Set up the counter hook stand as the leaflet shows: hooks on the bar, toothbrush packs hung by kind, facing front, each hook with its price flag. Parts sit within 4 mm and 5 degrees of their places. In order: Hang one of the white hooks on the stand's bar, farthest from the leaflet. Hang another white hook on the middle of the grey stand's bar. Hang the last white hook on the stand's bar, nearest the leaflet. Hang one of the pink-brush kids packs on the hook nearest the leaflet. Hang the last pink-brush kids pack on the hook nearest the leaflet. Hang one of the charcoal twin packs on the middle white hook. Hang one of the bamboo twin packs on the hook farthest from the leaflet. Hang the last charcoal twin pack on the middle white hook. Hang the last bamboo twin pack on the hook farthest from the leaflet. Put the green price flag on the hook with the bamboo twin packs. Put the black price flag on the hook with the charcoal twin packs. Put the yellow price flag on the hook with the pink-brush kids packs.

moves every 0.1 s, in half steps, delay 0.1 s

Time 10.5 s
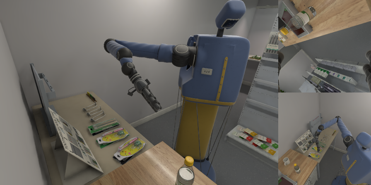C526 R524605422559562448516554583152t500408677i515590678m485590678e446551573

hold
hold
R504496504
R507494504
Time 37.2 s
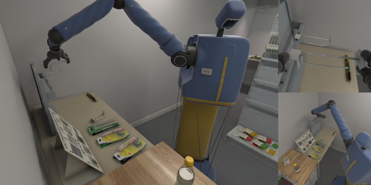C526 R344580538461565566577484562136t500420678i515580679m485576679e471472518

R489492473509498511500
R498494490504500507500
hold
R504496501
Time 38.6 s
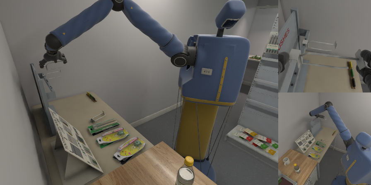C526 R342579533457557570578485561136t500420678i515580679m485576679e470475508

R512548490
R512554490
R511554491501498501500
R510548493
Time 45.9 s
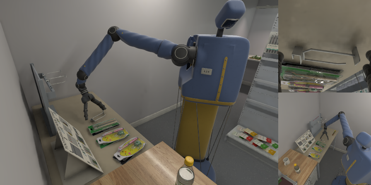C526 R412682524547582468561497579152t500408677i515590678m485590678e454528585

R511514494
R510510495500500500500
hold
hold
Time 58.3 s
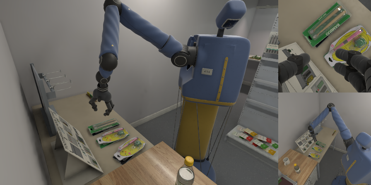C526 R442635459483595526596521484048t500460677i515530678m485530678e462485523

R579560454479532496500t500506499i500494499m500494499
R578562455480532495500i500499500m500499500
R578564455480532492500t500506498i500496499m500495499
R575564455481532493500t500513497i500492498m500491498
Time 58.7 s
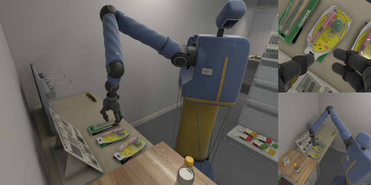C526 R460650448491599514589515457034t500469676i515526678m485526678e455496522

R571562460483530492500t500501500i500499500m500499500
R567556461484528493500t500498502i500503501m500504501
R557548466486526495500t500495502
R547540473489522495500
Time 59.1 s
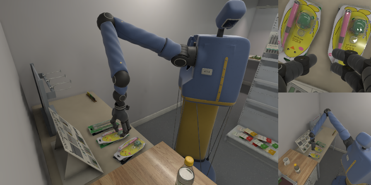C526 R474662439497600505578506438029t500473676i515524678m485524678e451506516

R533528482491514495500
R524518489493510496500
R513508495
hold
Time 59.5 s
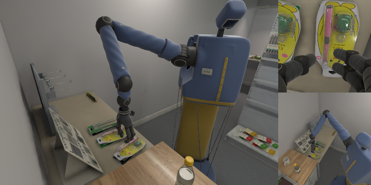C526 R481668435500600500572500430032t500472676i515526678m485526678e449512513

hold
hold
R501512499
R500528497
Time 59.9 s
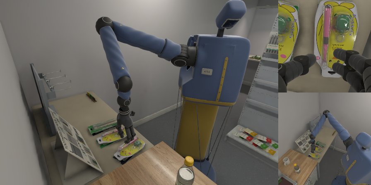C526 R481669435500600500572500430032t500472676i515526678m485526678e449512513

R500540497
R501540496
R500536497
R501530499
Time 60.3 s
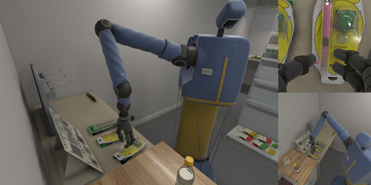C526 R480677434500600500572500430032t500472676i515526678m485526678e449516508

R503522503
R503514503
hold
hold
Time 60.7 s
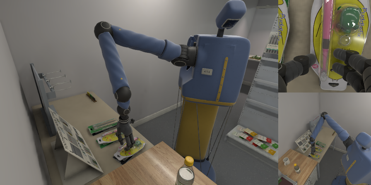C526 R480682434500600500572500430032t500472676i515526678m485526678e448519505

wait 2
Rt500505500i500495500m500495500
hold
Rt500505500i500495500m500495500
Rt500505500i500495500m500495500
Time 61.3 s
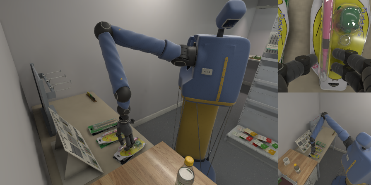C526 R480682434500600500572500430027t500474676i515524678m485524678e448519505

Rt500505500i500495500m500495500
Rt500505500i500495500m500495500
Rt500505500i500495500m500495500
Rt500499500i500499500m500495500
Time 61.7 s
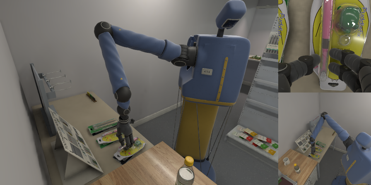C526 R480682434500600500572500430015t500481676i515518678m485518678e448519505

Rt500503499i500497499m500497499
Rt500511495i500492496m500492496
Rt500519492i500487495m500488495
Rt500520491i500486494m500487494
hold
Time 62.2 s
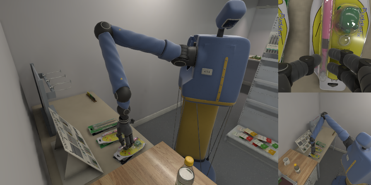C526 R480682434500600500572500430010t500483676i515516678m485515678e448519505

Rt500518492m500486495
hold
hold
R501468501
R502438504
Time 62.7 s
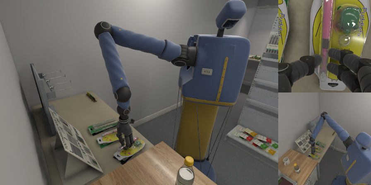C526 R480682434500600500572500430010t500483676i515516678m485515678e448519505

R496422513496502504500
R491420524495502509500
R484434532493502510500
R478452535493502513500
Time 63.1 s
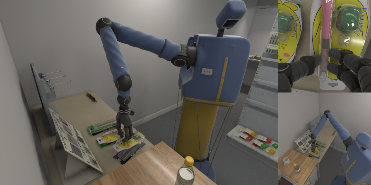C526 R479668436497600497571500430010t500484676i515516678m485515678e448514517

R476466538493502513500e488524585
R478468537493500513500e487536590
R478474537492500512500e493534584
R480476536492502514500e500510564
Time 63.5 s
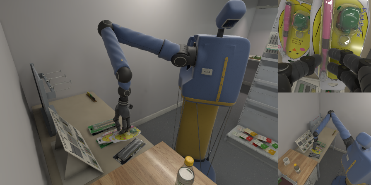C526 R473659444488599490571501429010t500484676i515516678m485515678e446517536

R480478533492502514500e510484548
R481478532493502513500e513472545
R480480533492502512500e514478549
R478480535492502512500e514482555
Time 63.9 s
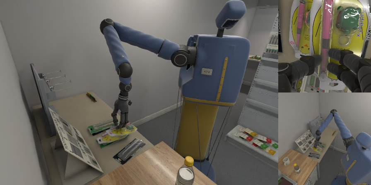C526 R468656450481597485570503428010t500484676i515516678m485515678e448515547

R477480536492500512500
R476480535490500513500
R474480536490502513500
R470478543489502514500
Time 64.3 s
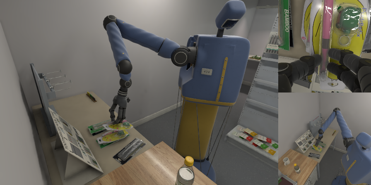C526 R462652457473594478569503428010t500484676i515516678m485515678e452509558

R462474552485502519500
R455470559482502522500
R445470567480502525500
R437472573478502526500
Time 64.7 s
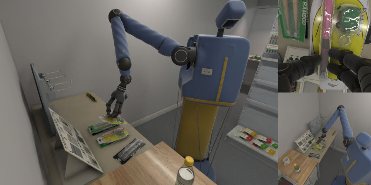C526 R452647469459585468567505426010t500484676i515516678m485515678e460498571

R433474574478502526500
R431478573478502526500
R431480570477502528500
R430484569477502528500
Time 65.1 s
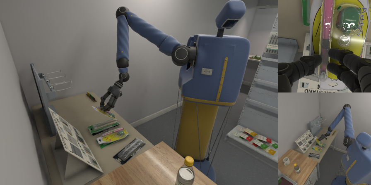C526 R438642484444571457565505424010t500484676i515516678m485515678e471493590

R426486567475502529500
R423490567475502529500
R420494567475502529500i500486495m500485494
R416496566474500530500
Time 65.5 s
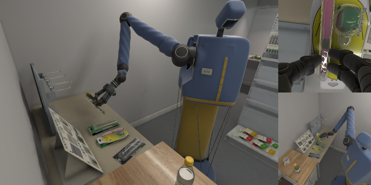C526 R421640498432551448563504422010t500484676i515516678m485515678e477502607

R414500565473500532500
R413504563474500530500
R413506558474502530500
R414508553475502529500
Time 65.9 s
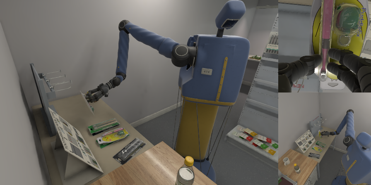C526 R403640512424527441562502421010t500484676i515516678m485515678e473516612

R422510545478502526500
R432510537481500523500
R446508528485500519500
R464506518489502514500e475562482
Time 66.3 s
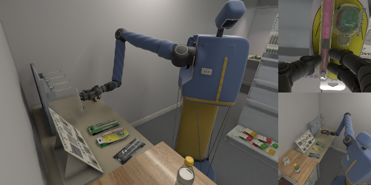C526 R387642522421505438562501421009t500484676i515516678m485515678e466533608

R479502508492502509500e486548492
Re491528495
hold
hold
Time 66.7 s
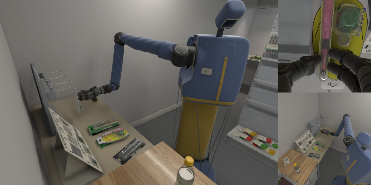C526 R382642524421498439561500421009t500484676i515516678m485515678e463540607

R501498499
hold
hold
R501498499
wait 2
R497488497
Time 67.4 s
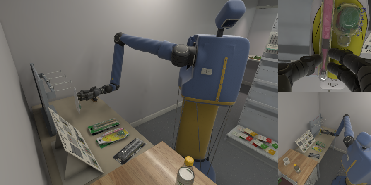C526 R382643524421498439561500421009t500484676i515516678m485515678e463541607

R494480495500498500500
R493474493501496501500
R491474495
R490476493503498500500
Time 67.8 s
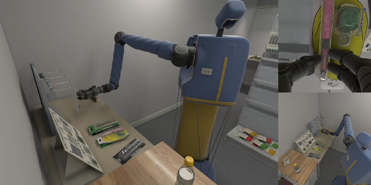C526 R381640523422498438562501421009t500484676i515516678m485515678e464539608

R488480492501498499500
R486486489
R484494488500498500500
R483498484
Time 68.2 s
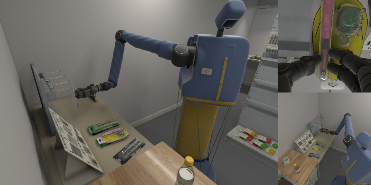C526 R378636521422499437563501422009t500484676i515516678m485515678e465536609

R481502482499500501500
R478504479
R475504477497500500500
R471500473497500500500
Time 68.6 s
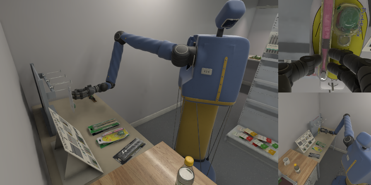C526 R373637518423498437563501423009t500484676i515516678m485515678e463538607

R469500468496500499500
R465498467496500499500
R465498467494500497500
R471498473
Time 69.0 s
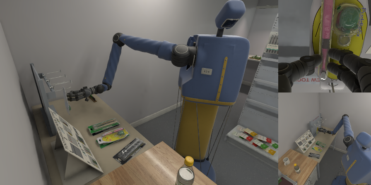C526 R366638511423496436564498423009t500484676i515516678m485515678e460542603

R480498478496502499500
R487500488
R496502493499500499500
R500500497
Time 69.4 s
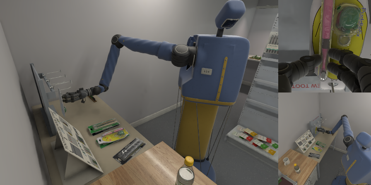C526 R361638507423495437563495423009t500484676i515516678m485515678e458545600

hold
R503498500
hold
hold
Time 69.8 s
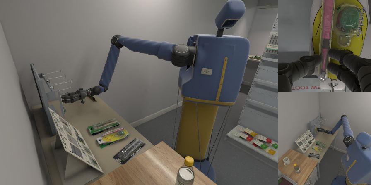C526 R360639506423496437564495423009t500484676i515516678m485515678e458545599

hold
Rt500509497i500493498m500492497
Rt500499500i500499500m500499500
Rt500499500i500501500m500502500
Rt500498500i500503500m500503500
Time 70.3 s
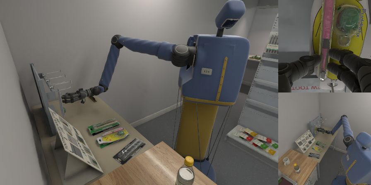C526 R360639506423496437564495423012t500482677i515516678m485516678e458545599

Rt500497500i500504500m500504500
Rt500492500i500508500m500508500
Rt500492500i500508500m500508500
hold
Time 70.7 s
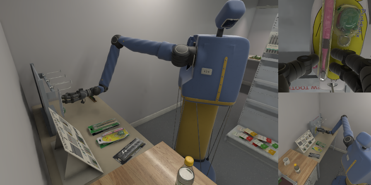C526 R360639506423496437564495423023t500476677i515522678m485522678e458545599

hold
hold
Rm500501500
hold
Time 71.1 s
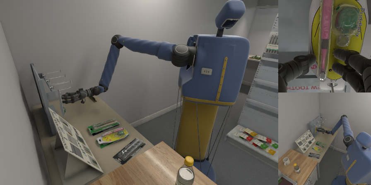C526 R360639506423496437564495423031t500473677i515526678m485526678e458545599

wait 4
R504496501
hold
hold
hold
R519496512
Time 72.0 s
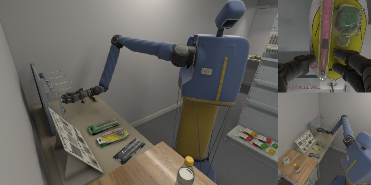C526 R360639506423496437564495423032t500472677i515527678m485527678e458545600

R536496526e507498513
R555496544501500499500
R569494552503500497500
R582490550505500494500
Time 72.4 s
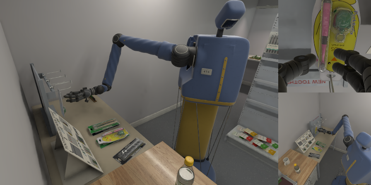C526 R368639513422497437563495423032t500472677i515527678m485527678e460543603

R586488540507500490500
R587486519512498484500
R588482497518498478500
R589480479520498473500
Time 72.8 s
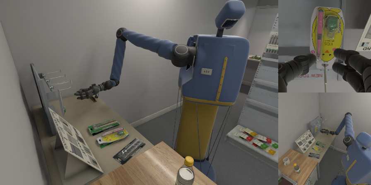C526 R386637519422509437562495422032t500472677i515527678m485527678e468531611

R588480471522498471500
R585482465523498470500
R581486464525498468500
R581488461526498467500
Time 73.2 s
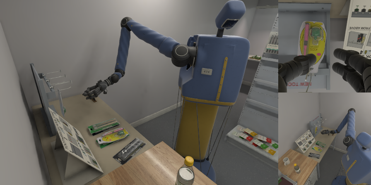C526 R404634514426533441561494421032t500472677i515527678m485527678e478510614

R581488461526498467500
R579490459526498467500
R577494460523498467500
R572498458523500467500
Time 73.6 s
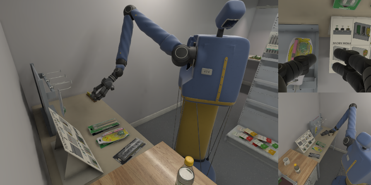C526 R419633507435555448560495420032t500472677i515527678m485527678e485488606

R568502457526500467500
R567508456526500467500
R564512453526502467500
R561516450525502468500
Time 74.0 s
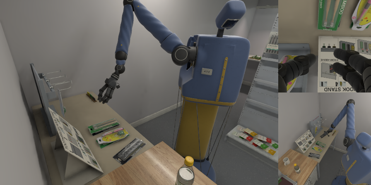C526 R435635497452578461558495419032t500472677i515527678m485527678e486472589

R556522449525502468500
R551532446523502467500
R544540442523502467500
R536550438525502468500e435538394
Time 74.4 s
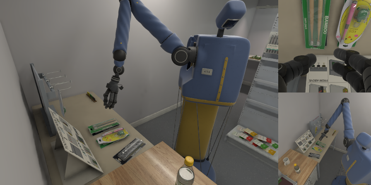C526 R445640488468591474556497418032t500472677i515527678m485527678e481468568

R528556438522504471500e432552397
R517562441519504474500e432568409
R506564447515504478500e435576423
R500562453514502483500
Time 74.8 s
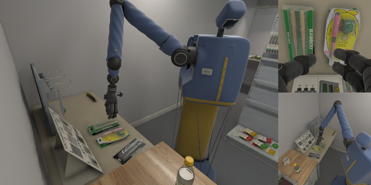C526 R452655474490599492554499416032t500472677i515527678m485527678e468477546

R496560458511502486500
R493550466507502490500
R494532478504502493500
R497516489
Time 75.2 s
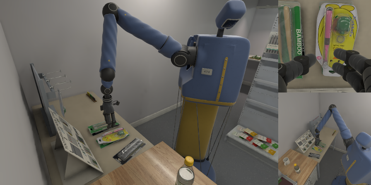C526 R450667466499600499552500415032t500472677i515527678m485527678e457491534

R501504496500500500500
hold
hold
hold
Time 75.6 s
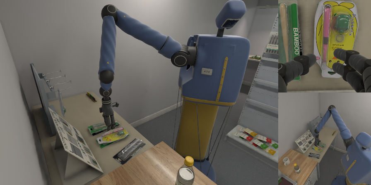C526 R450669465500600500552500414032t500472677i515527678m485527678e456494532

R500512500
R499526499e485530486
R499538499e483538484
R500540497
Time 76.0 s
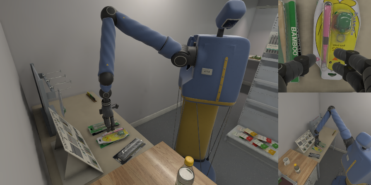C526 R450672465500600500552500414032t500472677i515527678m485527678e454497530

R501536501
R501528501
R503520503
R501514501
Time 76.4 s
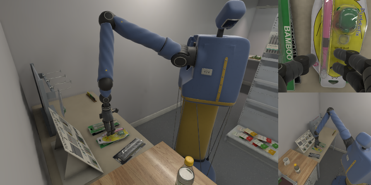C526 R449680464500600500552500415032t500472677i515527678m485527678e451504528

hold
hold
hold
R504496501
hold
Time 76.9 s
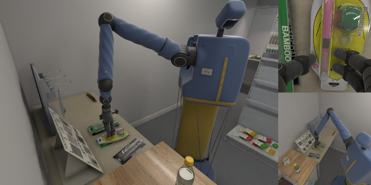C526 R449682464500600500552500414032t500472677i515527678m485527678e451506528

hold
Rt500505500i500494500m500494500
hold
Rt500505500i500494500m500494500
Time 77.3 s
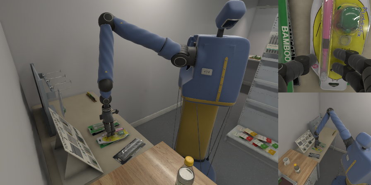C526 R449682464500600500552500415027t500475677i515524679m485524678e451506528

Rt500505500i500494500m500494500
Rt500505500i500494500m500494500
Rt500505500i500494500m500494500
Rt500505500i500494499m500494499
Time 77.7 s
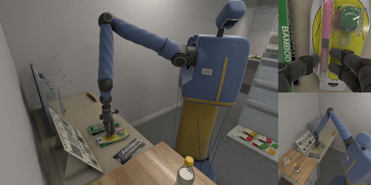C526 R449682465500600500552500414015t500480676i515518679m485518678e451506528

Rt500503499i500496499m500497499
Rt500510495i500492496m500492496
Rt500517492i500487494m500487494
Rt500519491i500485493m500485494
